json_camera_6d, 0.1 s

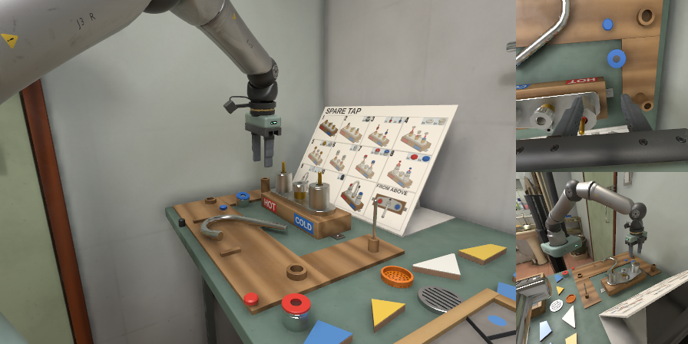R 12 -33 784, 1 95 32, -48 -28 83, 52. Base. Camera 285, -4 -97 -23
{"arm": {"position": [0.012, -0.033, 0.784], "rotation": [-0.878, 0.158, -0.452, -0.478, -0.279, 0.833], "gripper": 0.052}, "base": [0.000, 0.000, 0.000]}

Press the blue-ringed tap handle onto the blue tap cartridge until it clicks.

{"arm": {"position": [-0.022, -0.004, 0.795], "rotation": [-0.843, 0.179, -0.507, -0.535, -0.366, 0.761], "gripper": 0.052}, "base": [0.000, 0.000, 0.000]}
